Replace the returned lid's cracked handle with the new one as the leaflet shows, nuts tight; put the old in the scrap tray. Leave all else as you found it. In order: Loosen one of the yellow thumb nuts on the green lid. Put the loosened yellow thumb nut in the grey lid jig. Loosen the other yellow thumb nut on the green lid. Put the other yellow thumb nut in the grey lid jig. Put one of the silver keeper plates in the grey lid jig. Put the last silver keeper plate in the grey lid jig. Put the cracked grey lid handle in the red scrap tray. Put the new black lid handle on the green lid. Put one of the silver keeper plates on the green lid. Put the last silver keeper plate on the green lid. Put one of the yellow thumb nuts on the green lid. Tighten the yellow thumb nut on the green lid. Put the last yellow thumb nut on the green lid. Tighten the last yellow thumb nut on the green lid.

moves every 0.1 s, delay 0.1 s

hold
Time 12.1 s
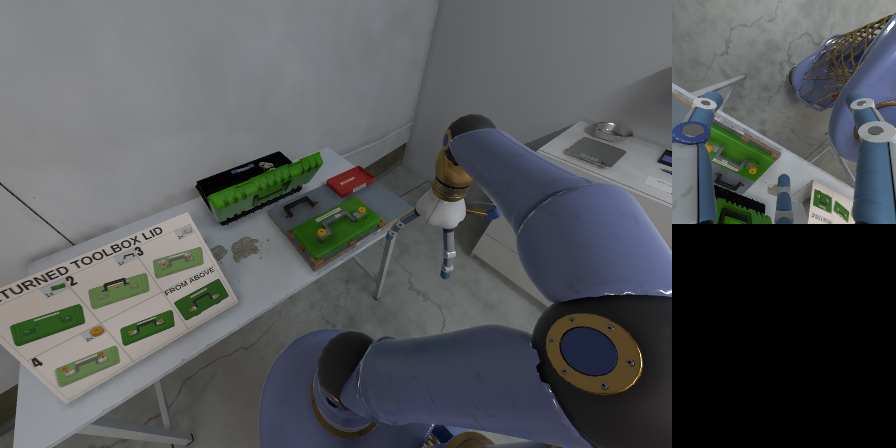C548 R549616337500600499427500431142t500418647i571541647m429541647e541545257

Re495497501
Re489494502
hold
hold
hold
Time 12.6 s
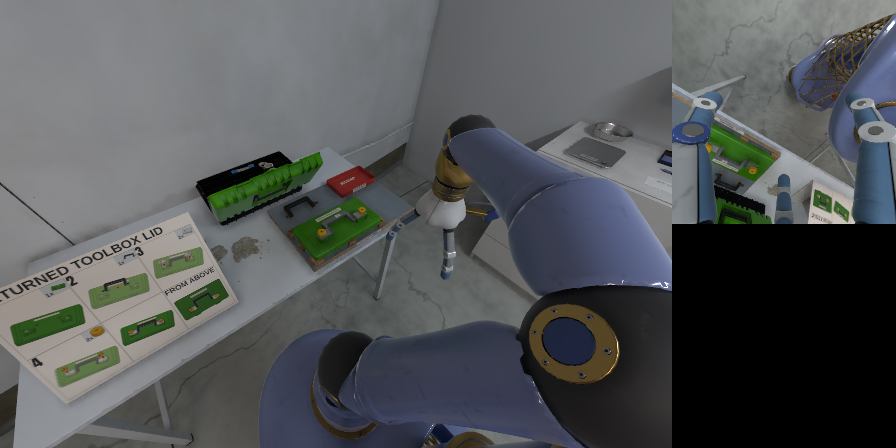C548 R549616337500600499427499431142t500418647i571541647m429541647e539544258

hold
B500496500
B500488500
B500481500
B501474500
B501468501
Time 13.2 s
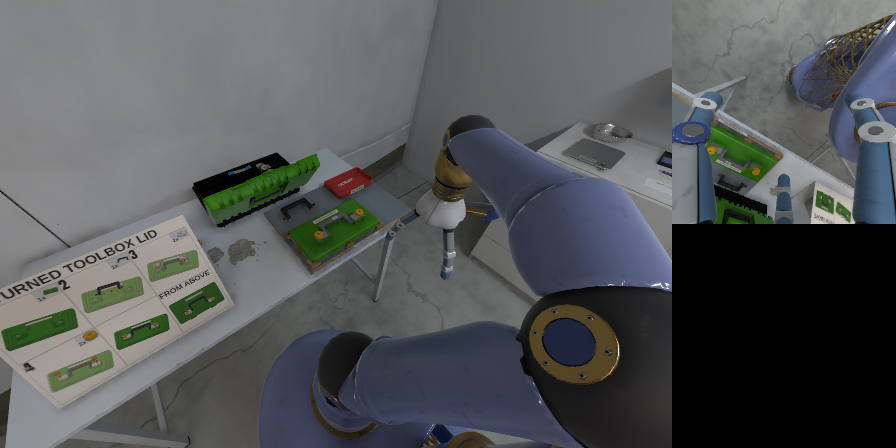C548 R549616337500600499427500431142t500418647i571541647m429541647e539544258

B501462501
B500456501
B501452501
B501450500
B501448500
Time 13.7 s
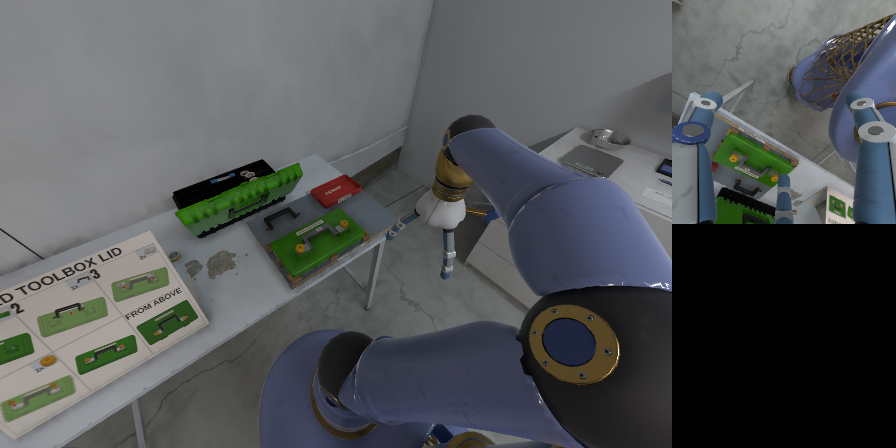C548 R549616337500600499427500431142t500418647i571541647m429541647e538544258

B501447501
B501448501
B501450501
B500453501
B500457500
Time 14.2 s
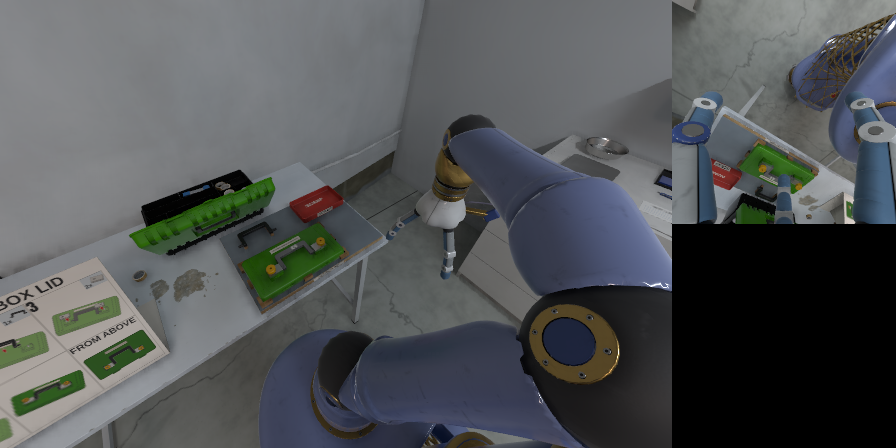C548 R549616337500600499427499431142t500418647i571541647m429541647e539544258

B501462500
B501468501
B500474501
B500482500
B500490500
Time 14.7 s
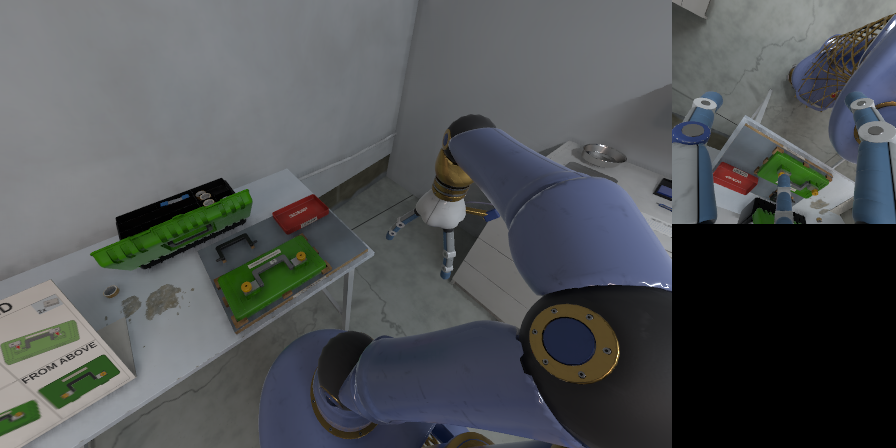C548 R549616337500600499427499431142t500418647i571541647m429541647e539544258

hold
hold
hold
hold
hold
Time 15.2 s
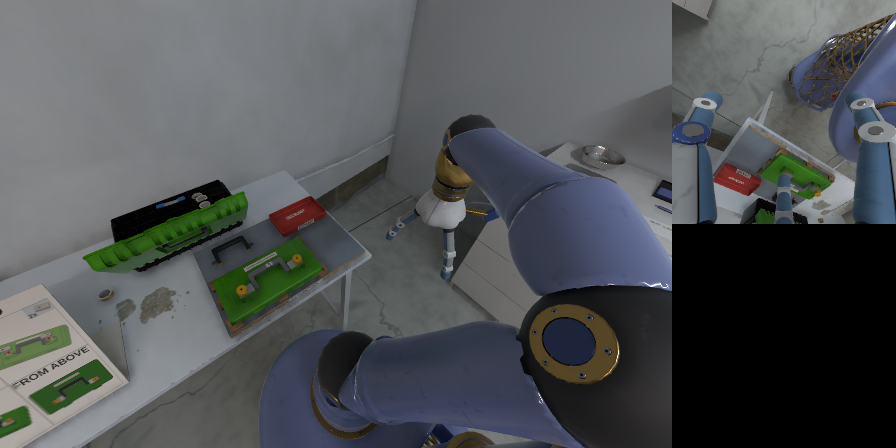C548 R549616337500600499427499431142t500418647i571541647m429541647e539544258

hold
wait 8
R494500500500506500500t500502500i499499500m501499500
R487500500500512500500t500507500i494497500m506497500
R480500499500517500500t500512500i490494500m510494500
R474500499500522500500t500511500i490495500m510495500
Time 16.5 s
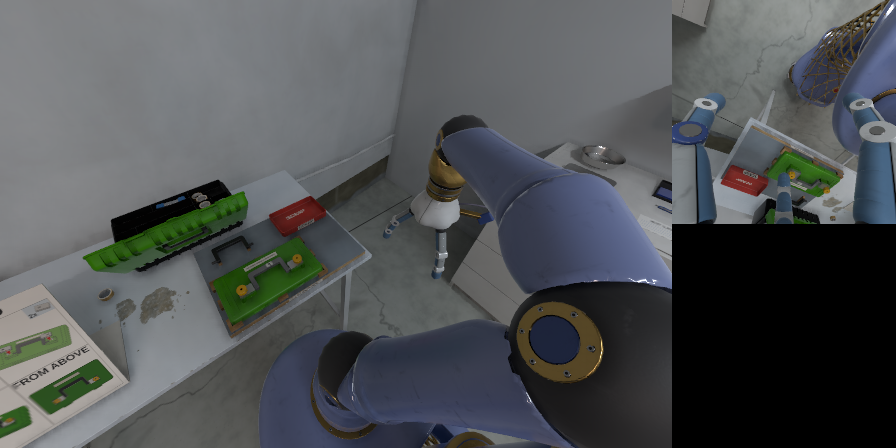C548 R545616337500600499420500440138t500423647i567538647m433538647e536543258

R468500499500528500500t500509499i491495499m509495499
R463500499500533501500t500506500i491495500m509495500
R458500498500538501500t500505500i491494500m509494500
R453501498500542501500t500505500i490494500m510494500
R451501499500543501500t500507500i490494500m510494500
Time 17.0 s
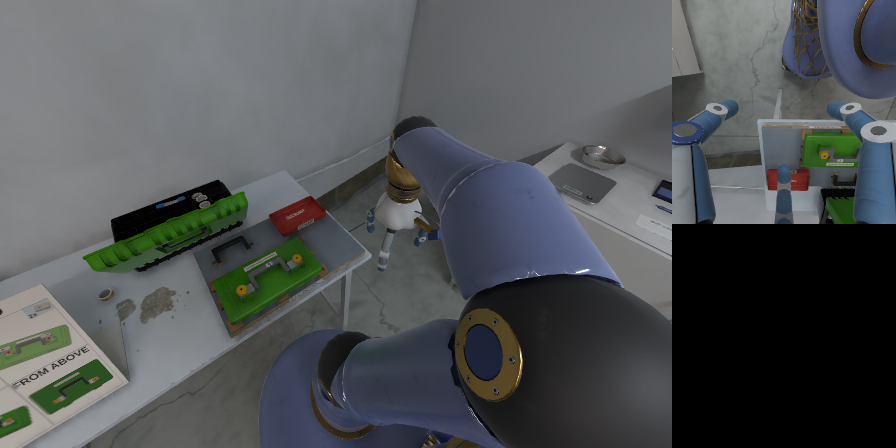C548 R526616336501600500400501497106t500436647i552530647m448530647e526539257

R451500499500544502500t500508500i490494500m510494500
R451500498500544502500t500508500i490494498m510494498
R450500498500544501500t500508500i490494494m510494494
R450500498500544501500t500508500i489494490m510494490
R451500498500544502500t500508500i489494488m511494488
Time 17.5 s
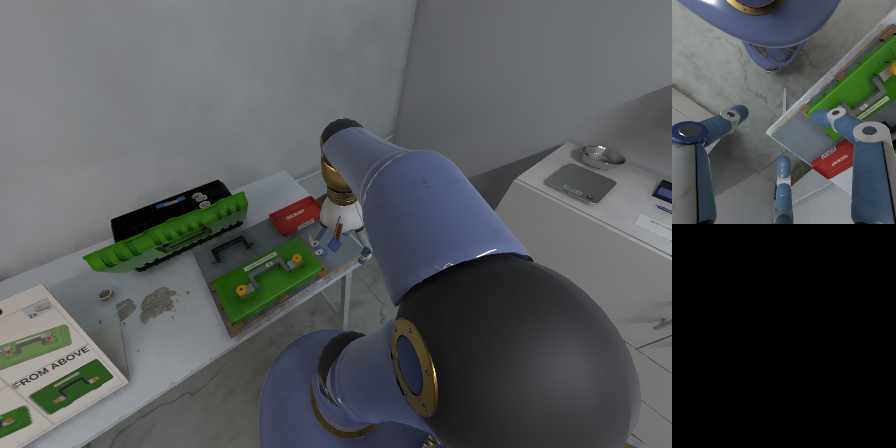C548 R500617336502600500430501572073t500448647i536520643m464520643e517537258

R451500498500544502500t500511495i490494492m510494492
R451500498500544502500t500512491i492495496m509495496
R450500499500543502500t500511488i498499498m503499498
R450500499500543502500t500512490i497498499m503498499
R450500498500544502500t500510494
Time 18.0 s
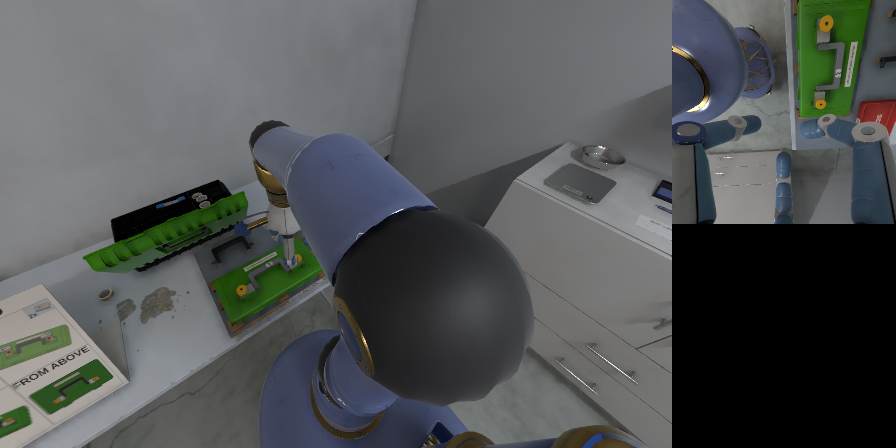C548 R473617335501600500505500600043t500466636i524513633m477514633e509535264

R451500498500544502500t500508498i498499500
R451499498500544501500t500501501i491495495m509495495
R450500498500544501500t500493502i499500500m501500500
R451503498500544501500t500499500i501501501m499501501
R454508498500544501500t500503499
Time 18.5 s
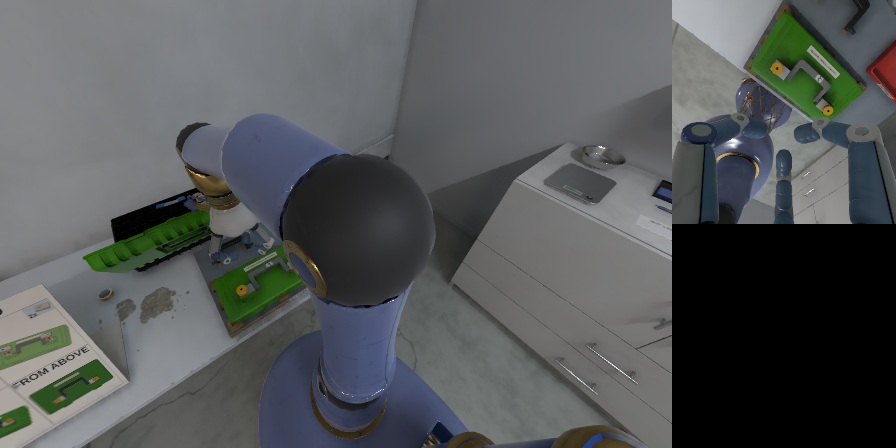C548 R447617334501600500577499564033t500470634i519511631m481511631e501534276

R463521499500544501500
R473534499500544502500
R486542500501543501500
R496543500501541501500t500501500
R500536500501533501500
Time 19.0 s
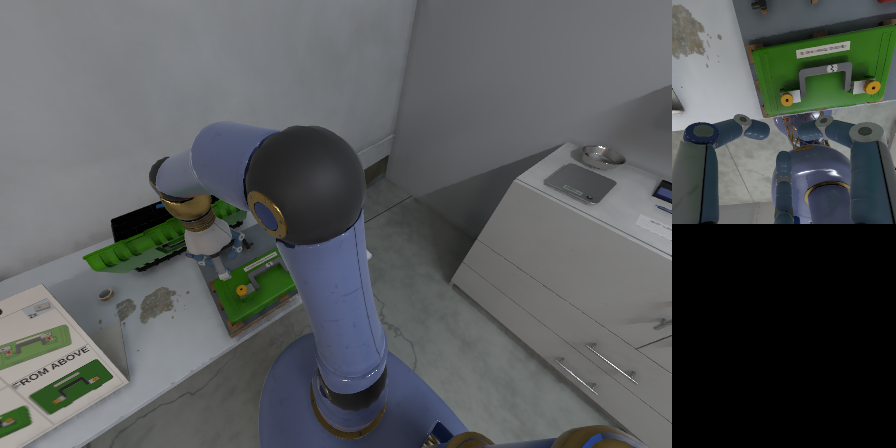C548 R433633334501600499599499487034t500474633i521512633m479512633e492536289

R500527501501525501500
R500523501500521500500e488503503
R500521500500518500500e481503493
R499517499500515500500e478503485
R500514499501514500500e477503484
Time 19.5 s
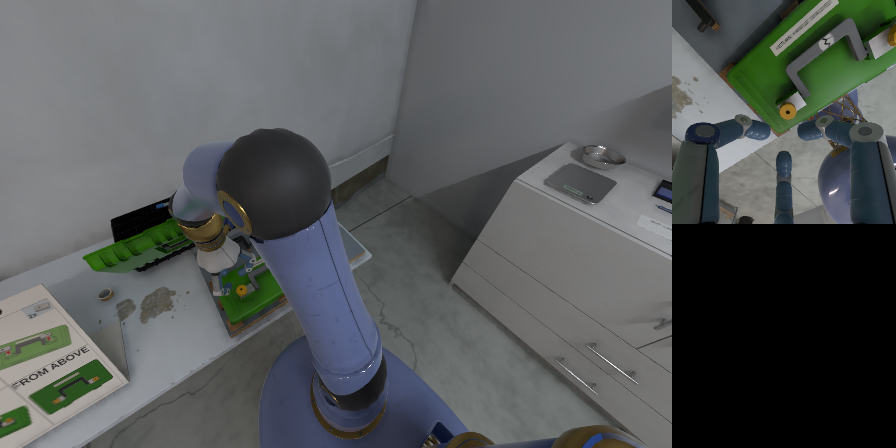C548 R433647334500600499584499446033t500475633i521512633m479512633e485538292

R501514501501514500500e477504484
R500516501501515500500e474506484
R500516501501514500500e475508486
R500509501500509500500e486505491
Re496502497
